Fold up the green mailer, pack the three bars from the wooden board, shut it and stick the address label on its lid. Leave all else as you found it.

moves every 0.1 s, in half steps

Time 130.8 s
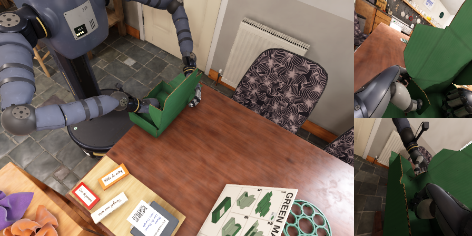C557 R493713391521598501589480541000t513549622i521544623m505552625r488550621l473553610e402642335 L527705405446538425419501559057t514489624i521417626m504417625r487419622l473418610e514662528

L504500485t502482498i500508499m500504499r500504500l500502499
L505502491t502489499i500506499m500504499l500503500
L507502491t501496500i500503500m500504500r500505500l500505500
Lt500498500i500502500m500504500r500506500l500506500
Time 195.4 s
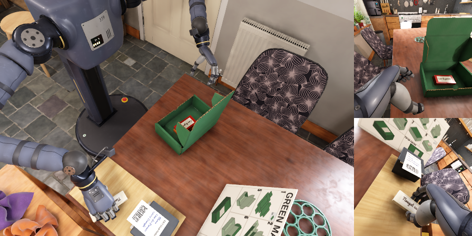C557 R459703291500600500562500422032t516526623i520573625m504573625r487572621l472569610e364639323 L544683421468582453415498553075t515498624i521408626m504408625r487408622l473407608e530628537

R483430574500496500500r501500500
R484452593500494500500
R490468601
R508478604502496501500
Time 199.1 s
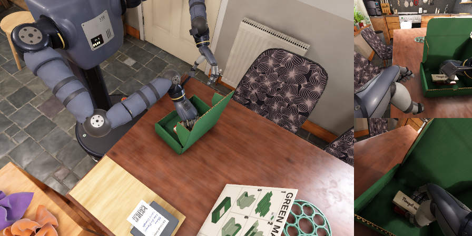C557 R531706378500600500569500427036t516523624i522575626m504575625r487576621l472571610e449662346 L544683422468582452415498553075t515498624i521408626m504408625r487408622l473407608e530628537

Rt500492500i500505500m500506500r500505500l500510500
Rt500492500i499504500m500503500r500503500l500509500
Ri499502500
hold
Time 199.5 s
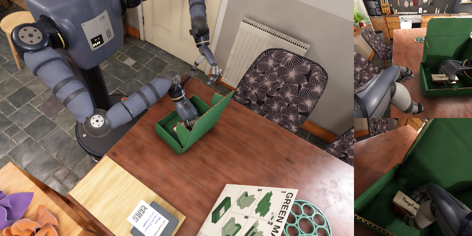C557 R531706378500600500569500427049t515515624i521580626m504579625r487580621l472581610e449662346 L544683422468582452415498553075t515498624i521408626m504408625r487408622l473407608e530628537

hold
Rr501500500
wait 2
R501452496 L507502498490518491500t500495500i500504500m500505500r500505500l500503501
R504408495e516454488 L514502494482536482500t500491500i500508500l500507501
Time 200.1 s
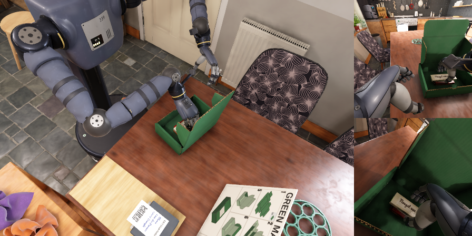C557 R531699377501600500569499427050t515514624i521580626m504579625r488580621l472582610e449661346 L545683421467581452421504561070t515496624i521410626m504411625r487410622l473409608e530629537

R504408495e516450488 L516500496480534482500t500496500i500509500m500505500r500505500l500508501
R501430496 L514500496484526485500t500496500i500504500m500505500r500505500
R500438494 L511500497487524488500t500496500i500503500m500505500r500505500
R500438494e510464494 L512500495487524488500t501494500i500502500m500501500r500506500l500503500
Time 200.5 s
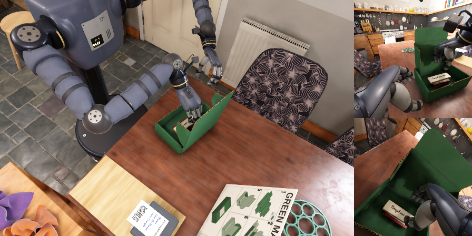C557 R531683376500600500569500427050t515514624i521580626m504579625r488580621l472582610e452652344 L548683420465579450436519575058t515490624i521417626m504417625r487417622l473416609e530629537

R500438494e508446488 L512502495485524487500t500499500i500501500m500501500r500502500
R500436494e506434485 L511502497485524485500t500496500i500505500m500505500r500505500l500504500
R500432494e506426487 L511500497485526485500t500493500i500508500m500508500r500505500l500506500e497548497
R500416492498500499500e503410488 L512500493482532482500t500496500i500502500m500501500r500504500l500503500e501552488
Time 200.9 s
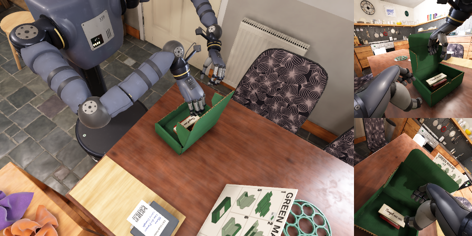C557 R531669375501600499569499427050t515514624i521580626m504579625r488580621l472582610e453639341 L551683419463577448454534582046t515484625i521424626m504422625r487423622l473422609e530636536

R503398488495500496500e500402492 L515504492479538479500t501486498i500507499m500503499r500505500l500504500e507554475
R506390487491500493500e497400497 L517500490475542478500t500496500i500506500m500506500r500505500l500505500e507562467
R511392484492500491500e495406503 L515502490475542478500t500490500i500509500m500512500r500508500l500509500e508570457
R524400474492500491500e496426507 L514504487475542478500t499493500i500510500m500511500r500511500l500510500e507570446
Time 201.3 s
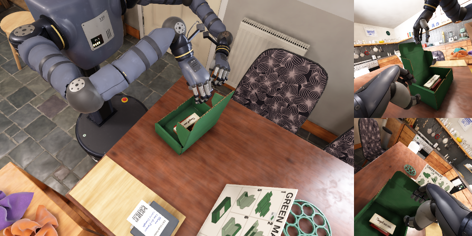C557 R533645371506600494568491428050t515514624i521580626m504579625r488580621l472582610e453617340 L554684417459574446488554583029t515475624i521431626m504430625r487430622l473429609e531650529

R537414458492500491500i500499500 L511506482476542476500t500490500m500512500r500508500e508568434
R554448441493500494500 L507510477477542477500t500492500i500506500m500505500r500506500l500505500e510562422
R566486429t500503500i500497500m500497500r500497500l500499500 L501512473477544479500t500498500i500505500m500505500r500506500l500505500e512550414
R554536441t500507500i500497500m500498500l500497500 L491516464477544479500t500497500i500505500m500505500r500506500
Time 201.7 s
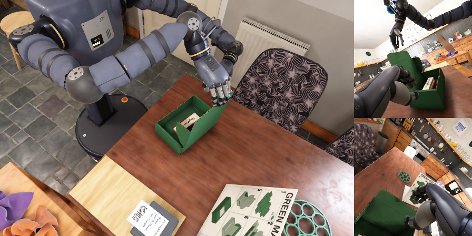C557 R545637358509599490568487428047t515516624i521578626m504578625r488578621l472581610e454611343 L555686412454571447523567570013t515467624i521440625m504439625r487439622l473437609e533663513

R533574464t500502500m500498500l500500499 L482520453477542477500t500497500i500505500r500506500l500504500
R513562485t500507499i500495499m500498499l500498500 L473532449481538480500i500505500m500505500r500506500l500505500
R501524496t499498500i500500499m500499500l500499500 L470542452484532483500t500496500i500505500m500505500r500506500
Ri500501500 L479540471491520489500t500496500i500506500m500505500r500505500l500505500
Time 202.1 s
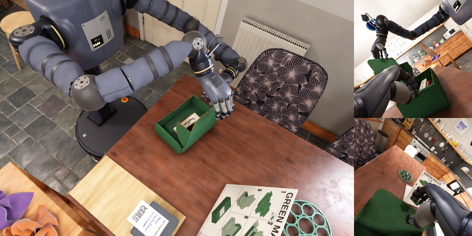C557 R548647355509599490568487428041t515520624i521575625m504576625r488577621l472579609e455617342 L549694402450570450549571551002t515463624i521446626m504445625r487447622l473442609e535668493

L493532490t500496500i500505500m500505500l500505500
L500528500t500496500
L500526500i500503499m500501500l500503500
R501502498 L500526500t500494498i500506498m500503499r500505500l500505500
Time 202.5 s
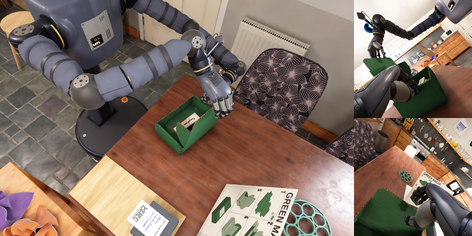C557 R548646356509599490568486428044t515517624i521576625m504576625r488577621l472579609e455617342 L549697402450570449550572549000t515459625i521448626m504445626r487449622l473447609e534669489

Lm500505498
Li499506498
hold
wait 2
R505502497
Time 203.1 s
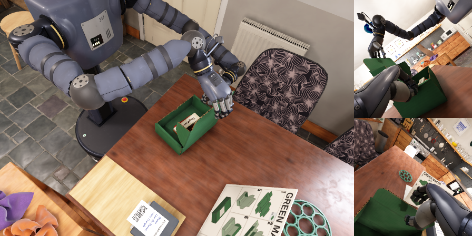C557 R548647355509599490568486428044t515517624i521576625m504576625r488577621l472579609e455617342 L549697402450570449550572548000t515458624i521448626m504444626r487453622l473451609e534669489

R507502496
hold
hold
R501504498t500502500i500498500m500498500r500499500l500499500
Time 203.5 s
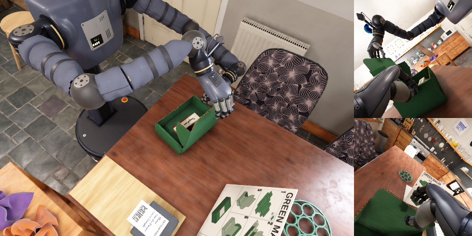C557 R548646355509599490568486428044t515517624i521576625m504576625r488577621l472579609e455617343 L549697402450570449550572548000t515458624i521448626m504444626r487453622l473451609e534669488

R498504501t500509500i500491500m500491500r500491500l500492500
R498502501t500512500i500488500m500488500r500488500l500489500
R499502502t500504500i500494500m500495500r500495500l500496500
R500502500t500503500i500494500m500495500r500495500l500495500
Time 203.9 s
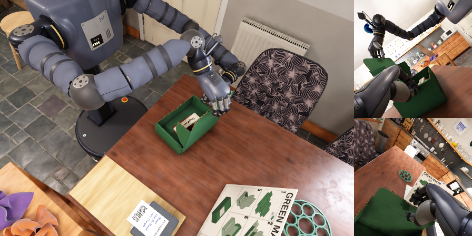C557 R547647356510599490568486428026t515526624i521566626m504566625r488568621l472571610e455618342 L549697402450570449550572548000t515458624i521448626m504444626r487453622l473451609e534669488

Rt500503500i500494500m500495500r500495500l500494500
Rr500495500l500494500
Rt500504500i500494500m500495500r500495500l501494500
Rt500504500i500494500m500495500r500495500l501494500
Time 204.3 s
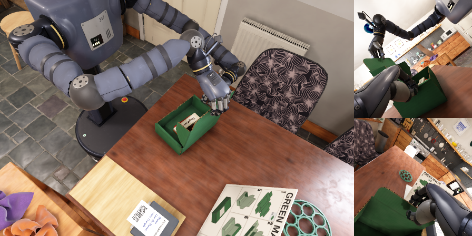C557 R547647356509599490568486428015t515530624i521559626m504560625r488561622l472563610e455618342 L549697402450570449550572548000t515458624i521448626m504444626r487453622l473451609e534669488

Rt500504500i500494500m500495500r500495500l500494500
Rt500505500i500493500m500495500r500495500l500494500
Rt500505500i500494500m500495500r500495500l500494500
Rt500505500m500495500r500495500l500495500
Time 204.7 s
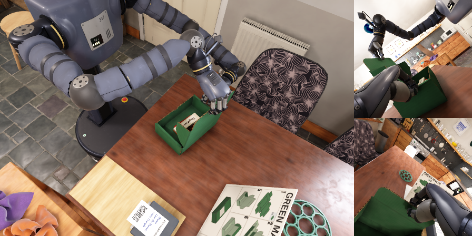C557 R547647356509599490568486428003t515535624i521552626m504554626r488555622l472555610e455618342 L549697402450570449550572548000t515458624i521448626m504444626r487453622l473451609e534669488

Rt500505500m500496500r500495500
Rt501506498i500494498m500499499r500493500l500495499
R499504502499500498500t502518493i499488495m500496497
R484504518489500488500t504530486i498482492m500493496r500496498e489496488
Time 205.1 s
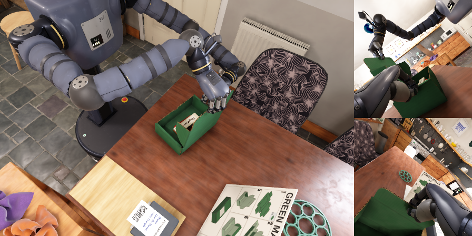C557 R546646357511599488568484428000t515536625i521548625m504550624r487550622l472551609e455618342 L549697402450570449550572548000t515458624i521448626m504444626r487453622l473451609e534669488

R469506535477500479500t504534483i498482492m500493496r501495497l501499500e482498482
R463512542469500470500t505535483e485500485
R464518538464502467500i498482491m501494497r501496498l502498500
R470524533460502464500t505533484
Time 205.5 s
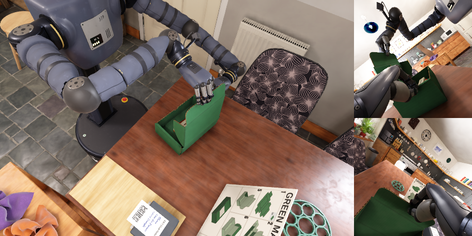C557 R539647365533588465560452436000t515537624i521549625m504550624r487550622l472551610e452617339 L549697402450570449550572548000t515458624i521448626m503444626r487453622l473451609e534669488

R476532526460500464500l501497499
R479544523461500462500
R482556520461502462500t503525489i498486493m500494497r501496498l501497499e528534525
R487566517468502468500t501509497i499495498m500498499r500499499l500499500e531534530
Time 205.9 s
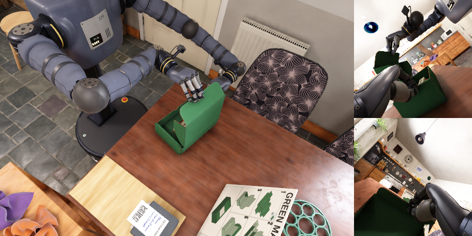C557 R534652370554561442541421456000t515538624i522550625m504550624r488550622l472550609e455622342 L549697402450570449550572548000t515458624i521448626m503444626r487453622l473451609e534669488

R489568516474500476500t500499500i499500500m500501500r500501500l499502501e529542529
R492568514485500485500t500498500i500502500m500502500r500503500l500505501
R495566511i500499500m500501500r500501500l500503500e509558513
R499566504t500500499i500499499m500500499r500502500l500503500e497570503
